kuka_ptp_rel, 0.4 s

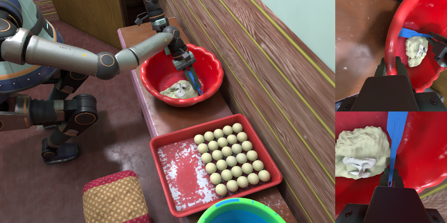R joints 64 18 -66 50 26 -84 -56, 640 -302 67, 31 -50 -81, 94 5 33, 10. L joints 75 -3 -83 39 97 -60 44, 577 -97 98, 9 -52 -85, 13 -84 53, 22. Torso joints 24. Camera 321 -918 838, 18 56 -81, 95 -32 -1

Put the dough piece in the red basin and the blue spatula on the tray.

R: PTP_REL {A1 5.25, A2 3.40, A3 4.18, A4 0.52, A5 10.90, A6 -4.12, A7 -6.72}
R: GRIP(7.8)
L: PTP_REL {A1 -0.05, A2 -0.04, A3 0.01, A4 -0.11, A5 0.01, A6 0.03, A7 -0.09}
L: GRIP(17.5)
